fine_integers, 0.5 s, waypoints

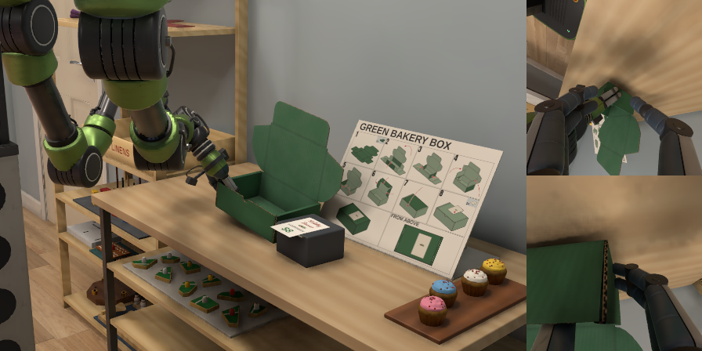R 612 220 61, 53 11 -84, 2 99 13, 3, tips 0 -16 144, 12 4 145, -12 5 144. L 533 379 204, 12 -51 -85, 85 49 -18, 44, tips 0 31 146, 12 -30 146, -12 -30 147. Base. Camera -414 -1141 614, 62 73 -28, 77 -64 1
61228,21987,6095,691,25825,1688,342,0,-1577,14430,1151,439,14538,-1152,512,14449,53315,37899,20371,13002,23860,-5730,4405,0,3102,14555,1151,-3011,14624,-1152,-3014,14651,0,0,0

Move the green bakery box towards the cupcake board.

61295,21944,2629,681,25789,1687,0,0,677,13267,1151,-1251,13726,-1151,-812,13763,53223,37894,20393,12998,23863,-5749,4403,0,3066,14589,1152,-3022,14617,-1151,-3026,14645,-2,7,0
